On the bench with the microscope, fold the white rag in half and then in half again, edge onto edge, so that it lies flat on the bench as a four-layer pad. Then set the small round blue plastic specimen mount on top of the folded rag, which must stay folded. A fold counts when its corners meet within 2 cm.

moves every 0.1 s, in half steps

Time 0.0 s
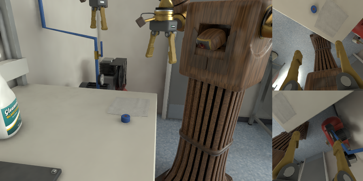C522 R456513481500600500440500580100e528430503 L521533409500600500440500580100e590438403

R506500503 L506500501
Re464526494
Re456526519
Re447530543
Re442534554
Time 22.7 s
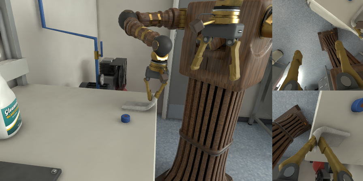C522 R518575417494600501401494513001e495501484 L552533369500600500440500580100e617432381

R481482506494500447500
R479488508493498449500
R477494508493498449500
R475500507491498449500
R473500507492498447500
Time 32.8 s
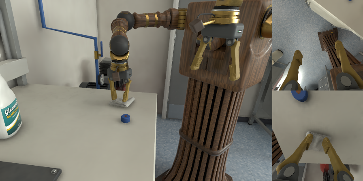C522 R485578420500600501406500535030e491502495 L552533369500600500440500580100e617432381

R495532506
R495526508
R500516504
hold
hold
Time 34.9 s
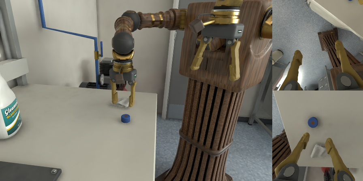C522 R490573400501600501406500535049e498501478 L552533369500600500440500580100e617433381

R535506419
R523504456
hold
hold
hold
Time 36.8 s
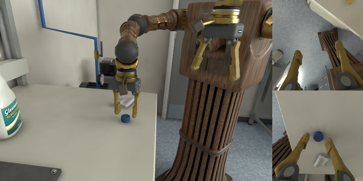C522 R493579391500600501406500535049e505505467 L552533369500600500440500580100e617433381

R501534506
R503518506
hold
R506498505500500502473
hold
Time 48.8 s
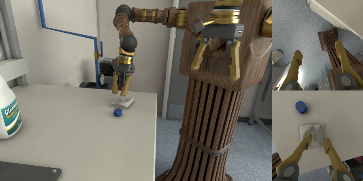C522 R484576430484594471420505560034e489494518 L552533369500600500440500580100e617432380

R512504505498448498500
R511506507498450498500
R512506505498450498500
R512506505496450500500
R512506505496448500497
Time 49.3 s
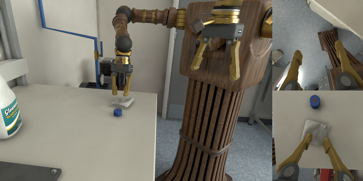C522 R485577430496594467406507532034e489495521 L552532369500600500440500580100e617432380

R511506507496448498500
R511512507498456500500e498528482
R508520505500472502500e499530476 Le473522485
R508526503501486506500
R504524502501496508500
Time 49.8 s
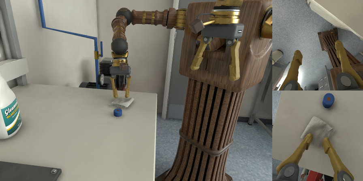C522 R486580431506594466400507503031e489498522 L552532369500600500440500580100e618433380

R504518502
R504510502
R504504504500500502496
R502502504
R498502504500500500490
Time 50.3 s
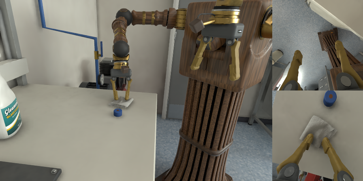C522 R486582431503594466400504503027e489498521 L552533369500600500440500580100e617433380

hold
R496500502500500498497
R496500502
hold
hold
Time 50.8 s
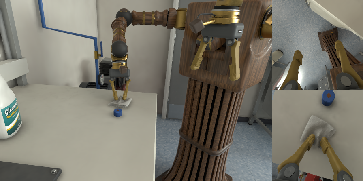C522 R485582431504594466400505503018e489499521 L552533369500600500440500580100e617433380

R502500504
hold
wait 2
R504498502501502488500
R504498502501502476503
R504496502499500468500
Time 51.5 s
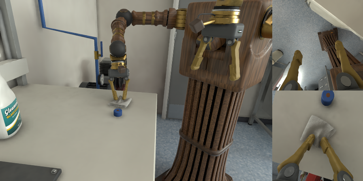C522 R485582431508594466401510503021e489499521 L552533369500600500440500580100e617433380

R504494502497500468500
R504496502497500476500
hold
hold
hold
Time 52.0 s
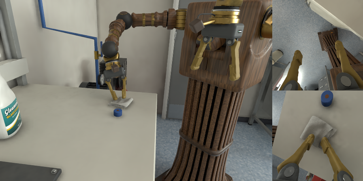C522 R485582431522591465403525503021e489502522 L552533369500600500440500580100e617433380

hold
R504494502505498513500
R504486502510500523500
R504478502515504532500e496472459
R502474502515508530500
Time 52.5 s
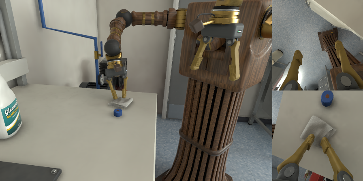C522 R485580431514594468401516504021e489499520 L552533369500600500440500580100e617433380

R500472504515512528500
R498470498516514524509
R499466468520516516500
R501464432525516509518
R505472400528518501500e520504327
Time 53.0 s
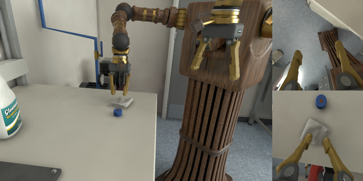C522 R484575427498598479401501514040e489491511 L552532370500600500440500580100e617433380

R506484382528518497510e536522311
R509498378529518493500e555544305
R512504385527516493500
R513504417519512496500
hold
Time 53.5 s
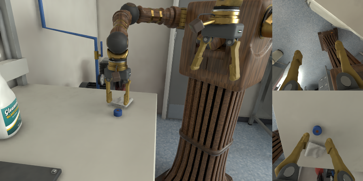C522 R485574404500600499403500525050e498494478 L552533369500600500440500580100e617432380

hold
hold
R504498504500500500500
R504498502
hold
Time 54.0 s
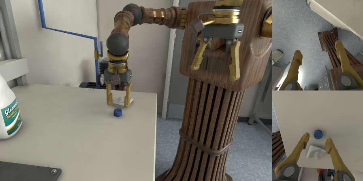C522 R485574402500600501404500527050e499495475 L552533369500600500440500580100e617432380

hold
hold
R502516504
R502532504
R501546506498500502500
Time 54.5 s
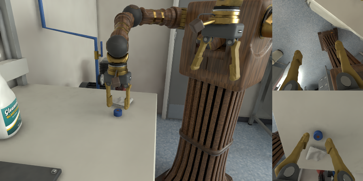C522 R485577402501600501404500526050e500496475 L552533369500600500440500580100e617432380

R501548506
R501534506
hold
hold
R506498505500502502473
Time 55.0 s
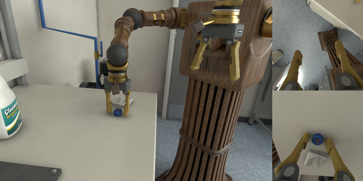C522 R484582402500600500404500527050e500499474 L552533369500600500440500580100e617432380

hold
hold
R504498504500500500500
hold
hold
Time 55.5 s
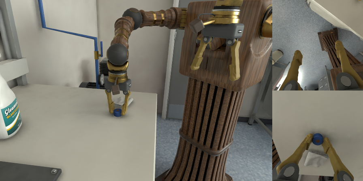C522 R485582402500600500404500527029e500499474 L552533369500600500440500580100e617432380

hold
R504496504500500500490
hold
hold
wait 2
R505462525e498500504
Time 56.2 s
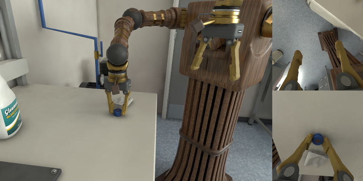C522 R485582402500600500404500527029e500499474 L552533369500600500440500580100e617432380

R509432549e482476534
R510420581500500502500
R515438608
R515474622
R517506622e473500588
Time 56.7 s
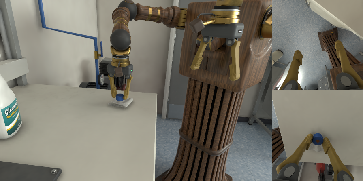C522 R486571416499600499404499527029e493489491 L552532369500600500440500580100e617433380

R512518592
hold
R506504523
hold
hold
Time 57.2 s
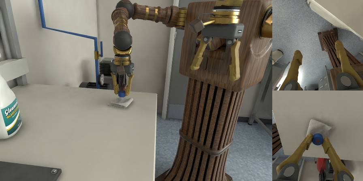C522 R487574428500600500404500527029e491489500 L552533369500600500440500580100e617432380

hold
R504518502
R504536502
R502544504
R498538504500500500511
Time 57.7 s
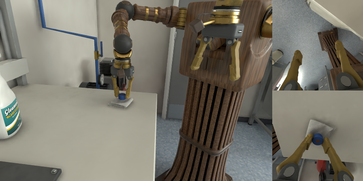C522 R487578428500600500404500527029e491491499 L552533369500600500440500580100e617432380

R498522504
hold
hold
hold
hold
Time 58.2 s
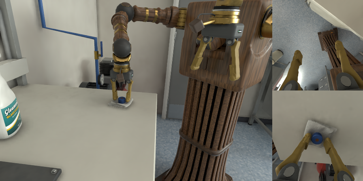C522 R487581428500600500404500527040e491492499 L552533369500600500440500580100e617432380

hold
R504476502500500500506
R504452504500500500523e503494492
R505414507e502476500
R509386513500500500519e503460510
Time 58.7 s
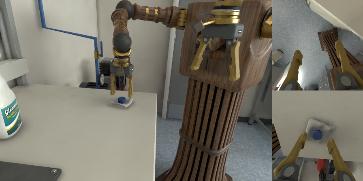C522 R487573428500600500404500527066e491490501 L552533369500600500440500580100e617433380

R514368524e504450521
R519370534e505450527
R517406532
R512446521502500500500
hold
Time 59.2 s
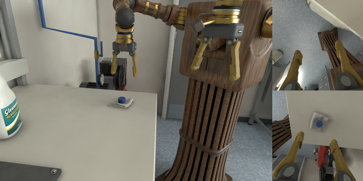C522 R489554433500600499404500527080e491479509 L552532369500600500440500580100e617432380

hold
hold
hold
hold
hold
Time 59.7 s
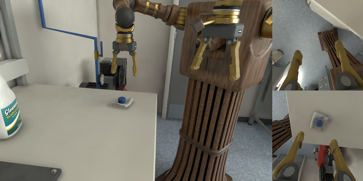C522 R489554433500600500404500527080e491479509 L552533369500600500440500580100e617432380

hold
hold
hold
hold
hold
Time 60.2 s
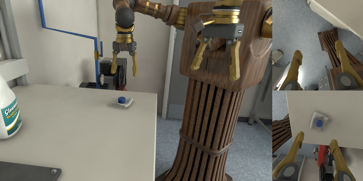C522 R489554433500600500404500527080e491479509 L552533369500600500440500580100e617432380

done
